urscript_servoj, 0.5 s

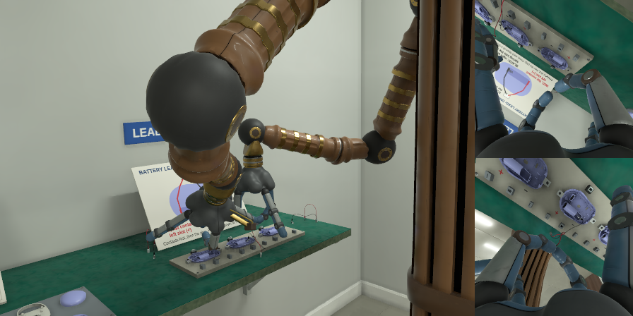R joints 23 22 -79 102 22 -105 161, 471 78 951, 0 0 -100, -17 -99 0, 0, tips 0 -8 162, 133 0 168, 0 9 162, -134 0 168. L joints 104 58 -144 125 0 -36 45, 490 259 971, 67 -26 -70, -65 25 -72, 12, tips 0 16 163, 146 0 158, 0 -16 163, -146 0 158. Torso joints 599. Base. Camera -320 846 1302, 74 -66 -13, -67 -74 -4
servoj([0.4074, 0.3873, -1.3863, 1.7785, 0.3876, -1.8329, 2.8109]) # right
rq_move(255) # right
set_thumb([0.000, -0.008, 0.162]) # right
set_index([0.133, 0.000, 0.168]) # right
set_middle([0.000, 0.009, 0.162]) # right
set_ring([-0.134, 0.000, 0.168]) # right
servoj([1.8140, 1.0173, -2.5203, 2.1841, -0.0084, -0.6266, 0.7811]) # left
rq_move(239) # left
set_thumb([0.000, 0.016, 0.163]) # left
set_index([0.146, 0.000, 0.158]) # left
set_middle([0.000, -0.016, 0.163]) # left
set_ring([-0.146, 0.000, 0.158]) # left
set_torso([0.599])
set_base([0.000, 0.000, 0.0000])

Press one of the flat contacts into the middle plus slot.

servoj([0.4071, 0.3874, -1.3860, 1.7803, 0.3877, -1.8343, 2.8118]) # right
set_thumb([0.000, -0.006, 0.160]) # right
set_middle([0.000, 0.007, 0.161]) # right
set_ring([-0.138, 0.000, 0.164]) # right
servoj([1.7849, 0.9998, -2.5292, 2.1796, -0.0569, -0.6566, 0.8276]) # left
set_index([0.146, -0.001, 0.158]) # left
